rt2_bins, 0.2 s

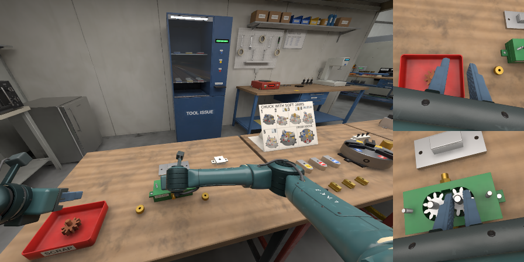R 521 -22 57, 65 0 -76, 0 -100 0, 16. L 437 285 166, 65 -14 -75, -21 -98 0, 30. Base. Camera 118 -19 505, 87 -19 -46, -21 -98 0

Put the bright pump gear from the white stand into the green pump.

0 128 128 128 128 128 128 190 128 128 128 128 128 128 186 128 128 128
